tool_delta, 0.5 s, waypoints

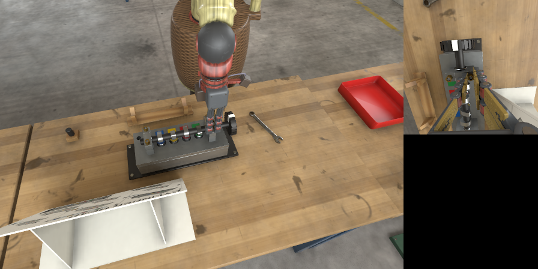R 28 558 431, 0 100 -1, 22 -1 -98, 12. Base. Camera 705, -1 82 58, 100 1 0

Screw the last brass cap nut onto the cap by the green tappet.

R500499500500500642488 B500500500
